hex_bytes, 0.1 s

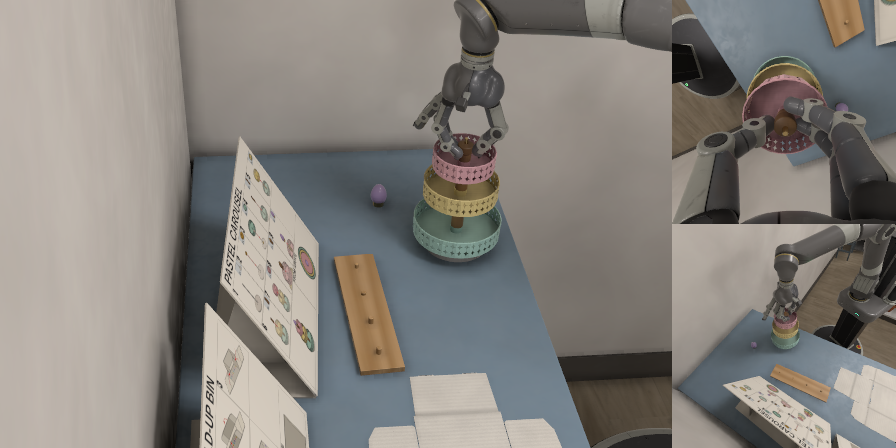R 267 1000 1559, 0 100 0, -91 0 41, 25, tips 0 -23 175, 30 8 173, 0 25 178, -30 109 169. Base. Camera 1245, 1 61 79, 100 -1 0

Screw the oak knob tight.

8008008008017FDA7CEF78007F28078008008008008008008007E0814800800800
